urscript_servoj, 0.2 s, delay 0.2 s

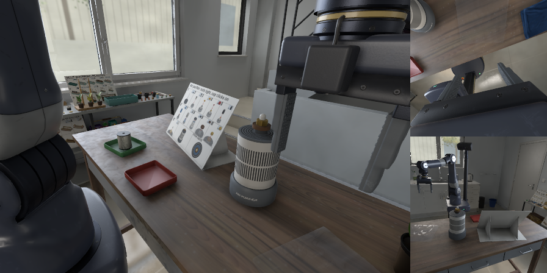R joints 48 16 81 0 83 -48, 330 -300 329, 0 0 -100, -1 -100 0, 87. Torso joints 570. Base. Camera 104 -372 438, 59 70 -40, 77 -64 3
servoj([0.8374, 0.2852, 1.4052, -0.0021, 1.4520, -0.8301])
rq_move(54)
set_torso([0.570])
set_base([0.000, 0.000, 0.0000])

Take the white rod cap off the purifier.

servoj([0.6007, 0.3078, 1.3853, -0.0040, 1.4503, -0.5732])
rq_move(167)
set_base([0.000, 0.000, -0.0002])
